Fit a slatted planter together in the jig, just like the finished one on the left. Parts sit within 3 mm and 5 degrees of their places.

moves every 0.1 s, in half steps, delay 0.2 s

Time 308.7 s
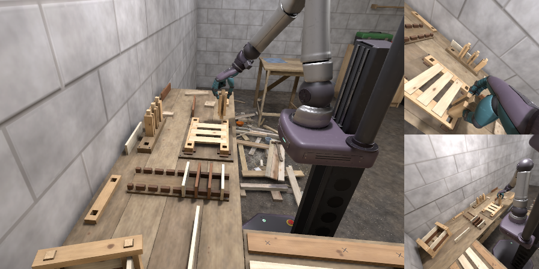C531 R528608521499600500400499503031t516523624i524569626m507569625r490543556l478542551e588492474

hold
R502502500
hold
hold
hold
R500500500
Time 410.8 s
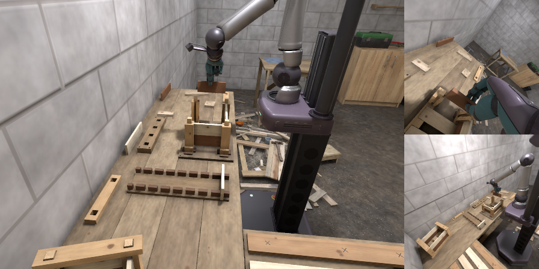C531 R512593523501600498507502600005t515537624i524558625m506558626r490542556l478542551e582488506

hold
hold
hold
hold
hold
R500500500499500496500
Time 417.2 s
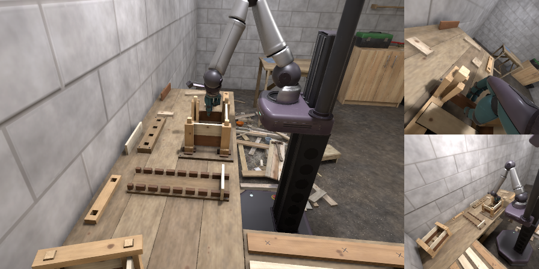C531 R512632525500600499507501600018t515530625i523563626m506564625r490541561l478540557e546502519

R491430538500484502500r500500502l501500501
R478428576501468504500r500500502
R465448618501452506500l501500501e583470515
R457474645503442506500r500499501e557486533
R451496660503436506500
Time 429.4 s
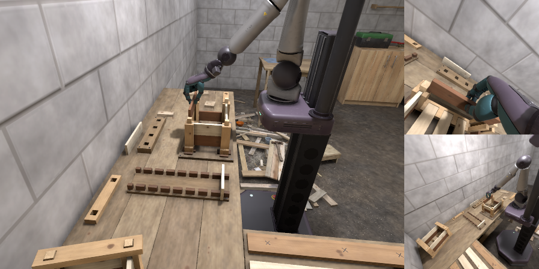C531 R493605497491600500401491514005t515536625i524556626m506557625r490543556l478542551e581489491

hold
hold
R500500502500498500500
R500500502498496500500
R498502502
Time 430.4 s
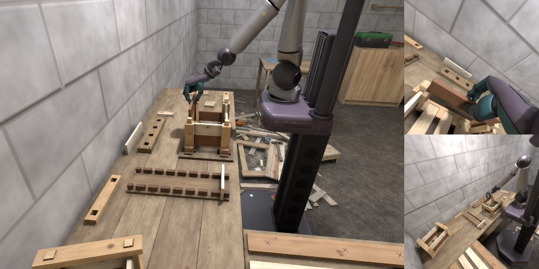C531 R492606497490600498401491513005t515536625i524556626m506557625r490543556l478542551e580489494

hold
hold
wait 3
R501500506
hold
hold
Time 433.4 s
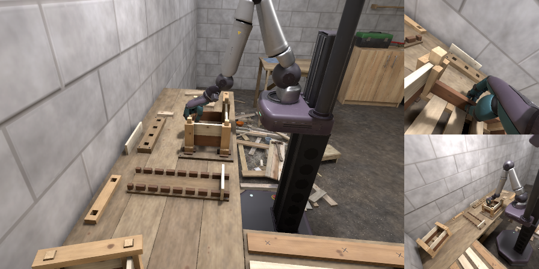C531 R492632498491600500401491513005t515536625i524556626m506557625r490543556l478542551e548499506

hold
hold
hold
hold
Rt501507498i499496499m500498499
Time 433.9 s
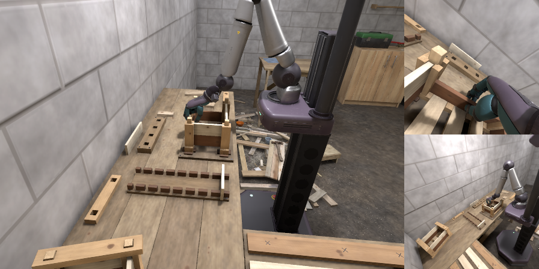C531 R492632498491600501401491513005t515536625i524556626m506557625r490543556l478542551e547499508

R503502504t501500500i500499500m500499500e498502512
Rt500498500i500502500m500502500e498502516
R503500504t500496500i500504500m500504500
R502498502t500494500i500509500m500507500r500499502l500499501
Ri500507499m500505500r500500504l501498505
Rt500498499i499503499m500502500r500499504l501499504
Rr501497504l501498504
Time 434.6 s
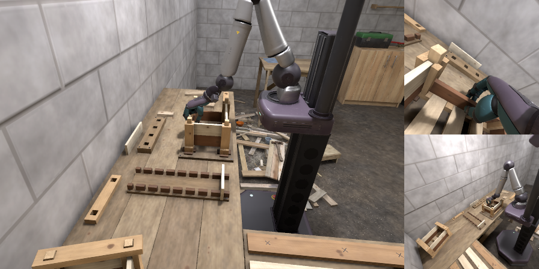C531 R492633498491600501401491513012t515533625i524559626m506560625r490543556l478541551e547499510

Rt500501500r500498504l501499504
Rr500499504
R502496500r500501503l500501503
R502484500r500500502l500500502e517492510
R502470500r500500502l500500501e534484514
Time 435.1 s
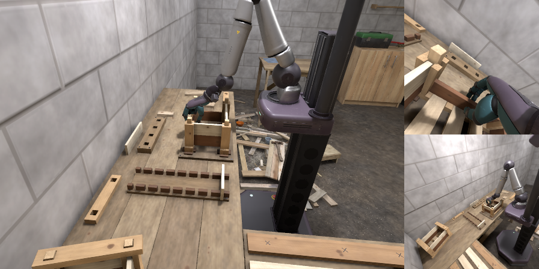C531 R492632498491600501401491513019t515530624i523564625m506564625r490540563l479539558e547499510

R502458502e550476513
R502450502e560472508
R502454502e555476503
R502462500e546480500
hold
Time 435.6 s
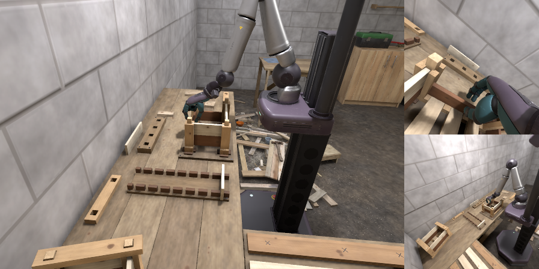C531 R492628498491600501401491513018t515530625i523564625m506564625r490541566l478539559e554496511

R502488502
hold
hold
hold
hold
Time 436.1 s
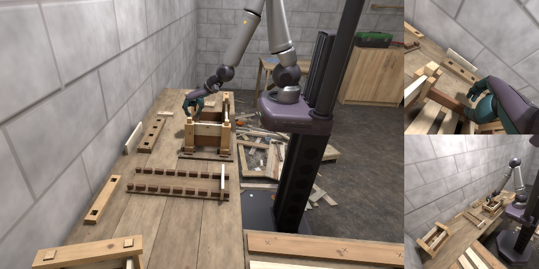C531 R492622498491600501401491513018t515530625i523564625m506564625r490541566l479539559e560494511

Rt499496501i500506502m500497498
Rt499483502i498520503m499485486
Rt500469501i496532501m499480468
Rt500464498i493533497m500487460
Rt500474496i494522495m501497468
Rt500486497m501500483
Ri498503499m501499492
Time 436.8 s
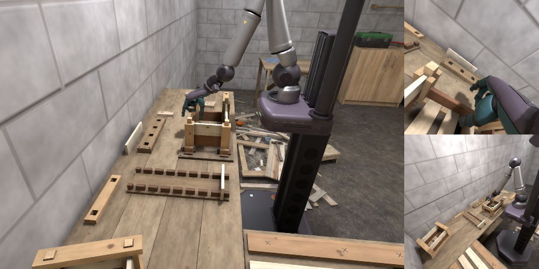C531 R493622498491600501401491513053t515501626i520595627m505544593r490541566l479539559e560494511

hold
hold
hold
hold
R486490498500500502500t500517501i500488501e501500504
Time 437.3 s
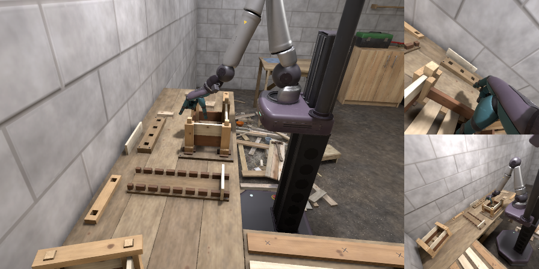C531 R493622498491600501401491513071t515488623i515605624m507543574r490541566l479539559e560494511

R465482495501500504500e495502507
R432482487501500508500t500515501i500487501
R403488483502498512500t500513500i500488500
R378496476502496516500t500514500i500488500
R363502474500496518500t500513500i500490500
R357504473500496518500t500511500i500488500e409550502
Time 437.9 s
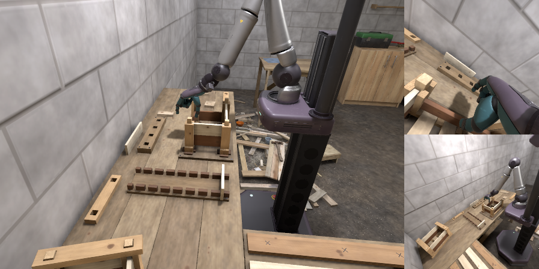C531 R484620497488599501402488513044t515507624i515588626m507543574r490541566l479539559e557495512

R355504471503498520500t500509500i500488500e411556496
R355504471503498520500t500508500i500488500e414558489
R355508471503498520500t500501499i500496499e416564489
R359514475503496520500t501506498i501492498m500500498r500500498l500501499e416570491
R370522475502496518500t500499500i500498500m499500500r500499500l501500500
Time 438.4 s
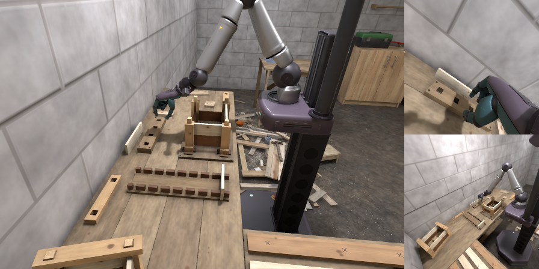C531 R456621491477597502403476510017t515524624i515569626m507543574r490541566l479539559e540505513

R392536480502498516500t500504500i500495500m500500499r500500499
R419546485502498512500t500506499i500493498m500500497r500500497l500500498
R451550493t500502500i499501500m500500501r500500501l500500501
R475544497t500501500i499500500m500500501r500500501l500500501
R492530501t500496501i499505501m500500502r500500502
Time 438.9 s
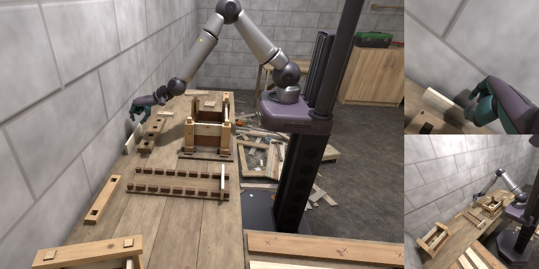C531 R432625487467594503406467508011t515528624i516563625m506543573r490540565l479539559e524518511

Rt500498501i500503501m500500501
hold
hold
hold
R502514500498500502500
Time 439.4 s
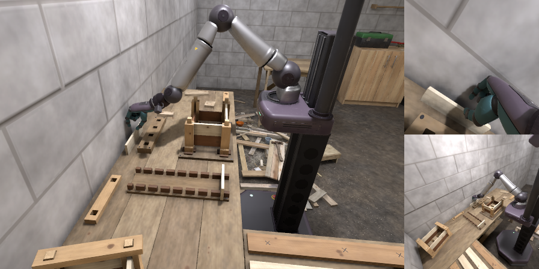C531 R427632486465594503407465508011t515528624i515565625m506543574r490540566l479539560e520524512

R502528500
R500544500
R500548502e476538501
R502542502e478534499
R502532502t500506500i500494500
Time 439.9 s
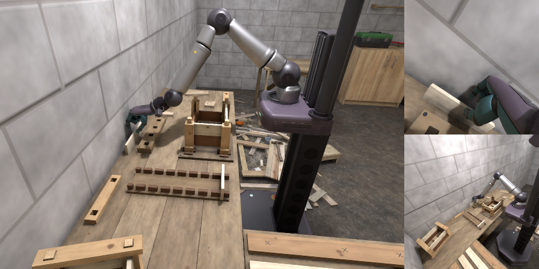C531 R427637486464593503407464508011t515528624i515566626m506543574r490540566l479539560e518527513

R502520500
Ri500494500
R502504502t500505500i501494500
Rt500504500i501494500
Rt500500499i501493500
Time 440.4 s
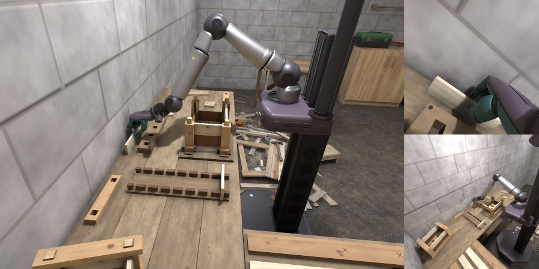C531 R427642486464593503407464508003t515533624i516560626m506543574r490540566l479539560e515532514

Rt500504499i500495498
Rt501509497i501491496m500500497r500500498l500500498
Rt501514496i502490495r500500497l501500497
Rm500500497
Rm500500497r500500497l501501497
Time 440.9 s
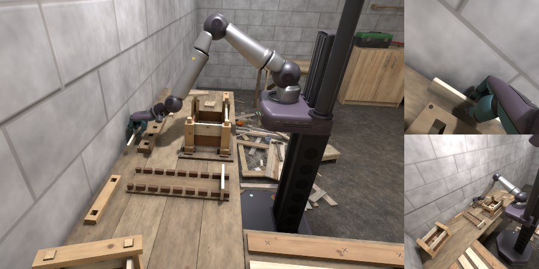C531 R427642486464593503407464508000t515534624i516555625m506543573r490540565l479539559e515532514

Rm500500497r500500497
Rm500500497l500500498
Rt502512496m500500497r500500497l500500498
R502496500
Rm500500497r500501497l500501498
hold
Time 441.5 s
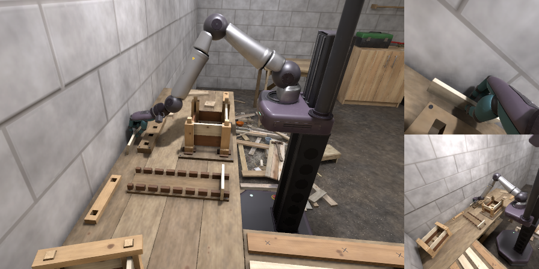C531 R427642486464593503407464508000t515536624i516556625m507544568r490540560l479540554e515532514

Rm500500497l500501498
Rm500501498r499501499
hold
hold
R508474503m500501499r500501499l500501499
R517450504
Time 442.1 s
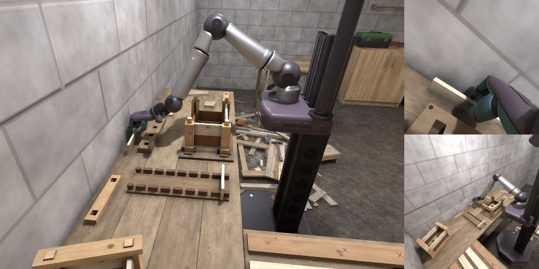C531 R427642486464593503407464508000t515536624i516556625m507545564r490542557l478541551e515532514

R543418508499502496500
R573402514501502492500
R606396520500502488500e600382491
R627400525500504486500e615378486
R641406527500504484500e631382482
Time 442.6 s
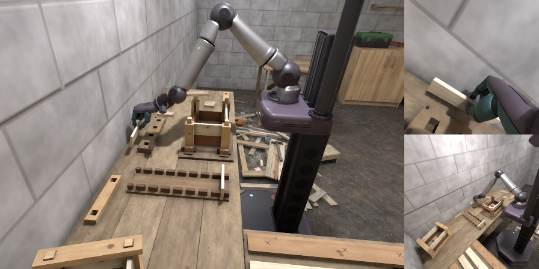C531 R434630487466594503406466508000t515536624i516556625m507546563r490542556l478542551e521523514

R645412529500504482500e642390477
R647414530500504482500e655398469
R647414530500504482500
R643418529500504484500
R637422526500504484500
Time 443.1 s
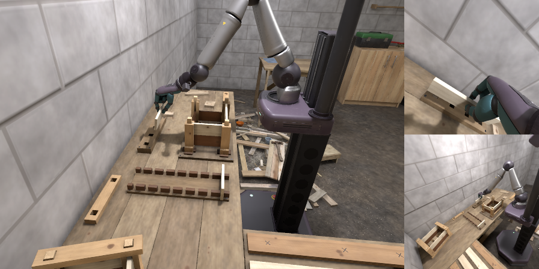C531 R461613492476597503404476511000t515536624i516556625m507546563r490542556l478542551e546500511

R622432522498504486500
R605442518498502486500
R585462515499502490500
R564484510499500492500
R541500507
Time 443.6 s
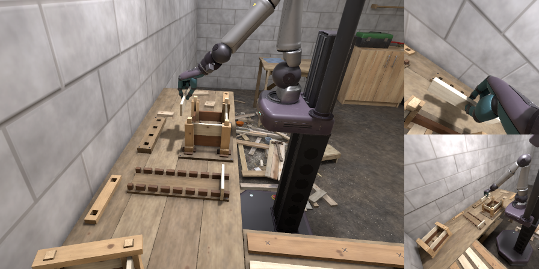C531 R486599496485599504402485513000t515536624i516556625m507546563r490542556l478542550e578488503

hold
hold
hold
hold
R502500502
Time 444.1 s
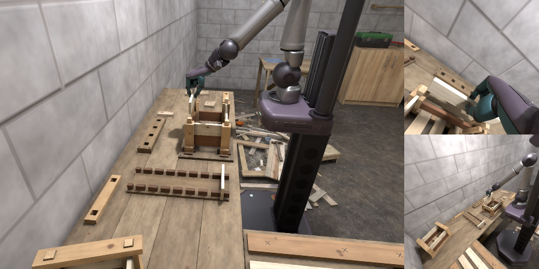C531 R492598497488599504402488513000t515536624i516556625m507546563r490542556l478542550e588488502

hold
R502502502502500500500
R502502502508500499500
R502506502510500499500
R500510500
R500514498t503512496r500501500
R501514494
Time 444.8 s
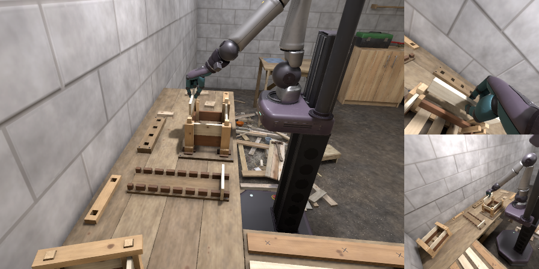C531 R493599498489599507402488513000t515536624i516556625m507546563r490542556l478542550e587488502

R501516494
R501518496
R500522502498500500500
R501526508492500501500
R503522510490500501500
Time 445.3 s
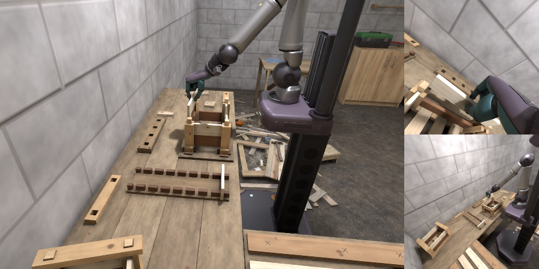C531 R492602497489599508402488513000t516536624i516556625m507546563r490543556l478542550e584488502

R503516508490500501500
hold
hold
hold
R502498502
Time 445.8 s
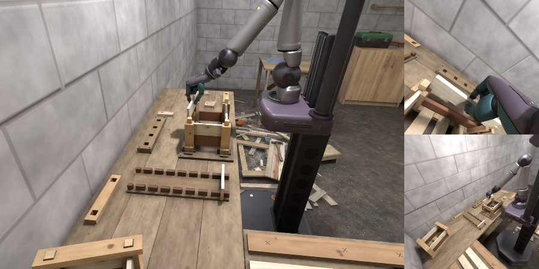C531 R492606497488599503402488513000t516536624i516556625m507546563r490543556l478542550e580488503

hold
R502496502
R502494502
hold
R502494502
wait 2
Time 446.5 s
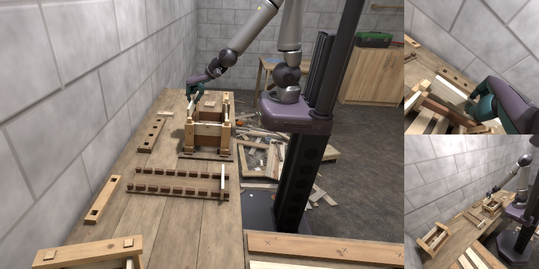C531 R492605498488599503402488513000t516536624i516556625m507546563r490543556l478542550e580488503

hold
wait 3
R500500502
Rt501512496
hold
R502500502
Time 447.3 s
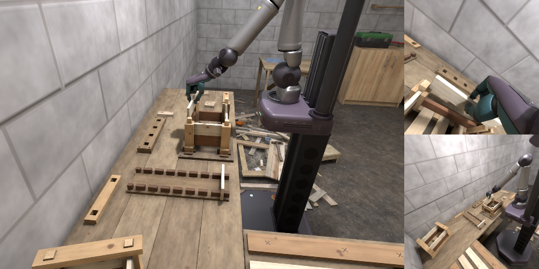C531 R492605498488599503402488513000t516536624i516556625m507546563r490543556l478542550e581488503

hold
hold
hold
R502500502502498498500
R502502502502494498500
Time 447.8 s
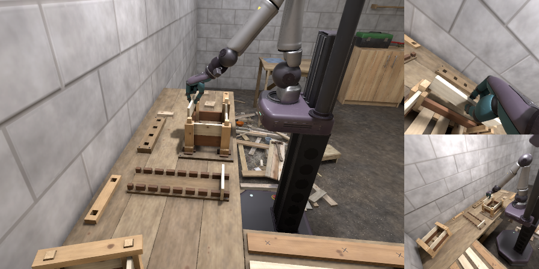C531 R492605498488599503402488513000t516536624i516556625m507546563r490543556l478542550e580488503

R502502500504490497500
R502504500502490500500
R502506500502492500500
R502508502
R502510502
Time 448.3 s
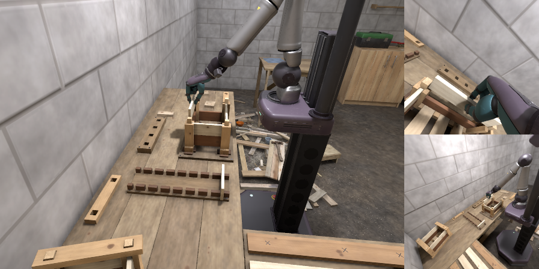C531 R492606498489599504401489509000t516536624i516556625m507546563r490543556l478542550e580488503

R502510502
hold
hold
hold
R502500500
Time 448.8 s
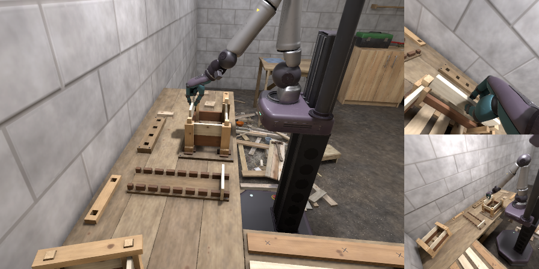C531 R493608498489599504401489508000t516536624i516556625m507546563r490543556l478542550e578488504

hold
hold
R500490502
R500480502
R500478502
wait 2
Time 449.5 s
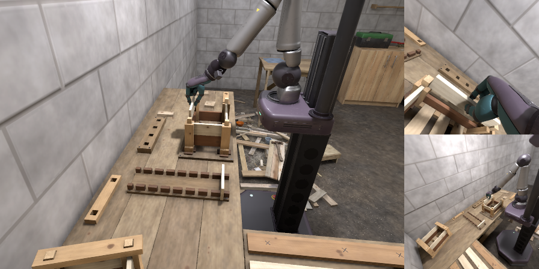C531 R492607498489599504401489508000t516536624i516556625m507546563r490543556l478542550e579488504

R502498502
hold
hold
R502502502502500502500
R502504502
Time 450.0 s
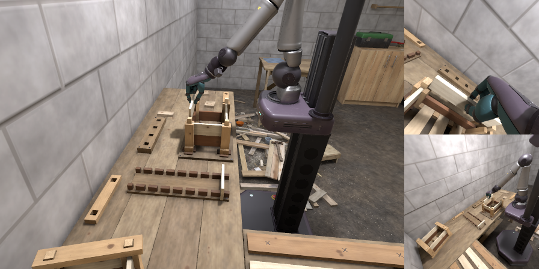C531 R492605498489599504401489507000t516536624i516556625m507546563r490543556l478542550e580488503

R502506502502502502500
R502508502
R502510500
R502510500
hold
